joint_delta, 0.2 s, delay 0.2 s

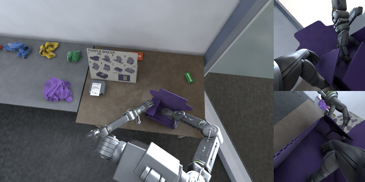R joints 72 20 -133 73 -16 10 87, 459 -40 13, 1 3 -100, 17 98 3, 81, tips 13 -9 102, 18 89 104, 4 90 105, -11 90 102, -24 88 86. L joints -3 34 -34 100 5 -2 21, 464 111 91, 51 -34 -79, -65 44 -62, 63, tips 11 -1 104, 17 -77 105, 3 -76 105, -10 -77 102, -23 -78 91. Torso joints 843. Base. Camera 106 72 1374, 32 14 -94, 37 -93 -1

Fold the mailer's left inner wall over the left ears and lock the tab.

R492492496484501505502490t502503501i500500500m500494501r500500500l501500500 L810642123444566605614498t503499501i500500500m500500500r500500500l501500500 B500500500
